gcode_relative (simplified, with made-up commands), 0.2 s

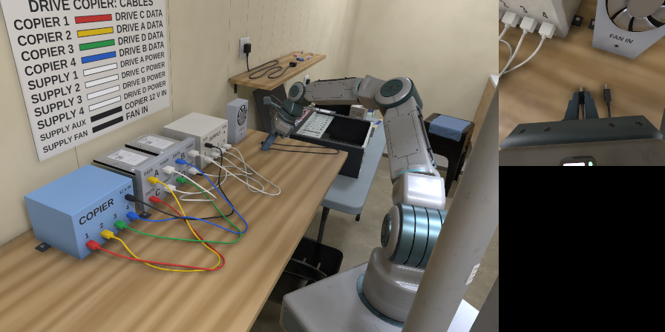R 730 -74 15, 24 40 -88, 86 -51 0, 10. Base. Camera -248 565 548, 76 -45 -47, -48 -88 6

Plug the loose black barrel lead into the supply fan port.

G91 G1 X0.4 Y2.0 Z24.5 A0.1 B0.2 C-2.1 S0.0
M100 (base) 0.1 0.0 -0.1
